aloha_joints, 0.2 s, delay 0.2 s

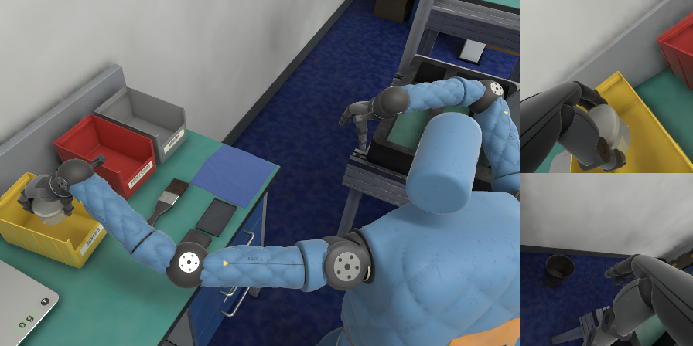R joints 130 13 -81 106 -103 99 -89, 530 18 139, 0 0 -100, 100 0 0, 96, tips 17 -13 122, 29 106 123, 6 107 125, -18 107 121. L joints -30 98 72 50 64 -68 18, 494 852 128, 9 13 -99, -58 -80 -15, 61, tips 17 -7 124, 27 -84 125, 6 -86 124, -16 -80 121. Torso joints 140. Camera -278 590 978, 64 -23 -73, -30 -95 3
[-0.519, 1.707, 1.256, 0.868, 1.111, -1.190, 0.314, 0.64, 0.017, -0.007, 0.124, 0.027, -0.084, 0.125, 0.006, -0.086, 0.124, -0.016, -0.080, 0.121, 2.262, 0.232, -1.406, 1.854, -1.789, 1.736, -1.557, 1.00, 0.017, -0.013, 0.122, 0.029, 0.106, 0.123, 0.006, 0.107, 0.125, -0.018, 0.107, 0.121, 0.140]

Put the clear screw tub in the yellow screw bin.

[-0.620, 1.615, 1.156, 0.971, 1.156, -1.023, 0.427, 0.48, 0.018, -0.025, 0.122, 0.026, -0.075, 0.125, 0.006, -0.081, 0.125, -0.016, -0.079, 0.121, 2.262, 0.233, -1.406, 1.855, -1.789, 1.736, -1.557, 1.00, 0.017, -0.013, 0.122, 0.029, 0.106, 0.124, 0.006, 0.107, 0.125, -0.018, 0.107, 0.121, 0.140]
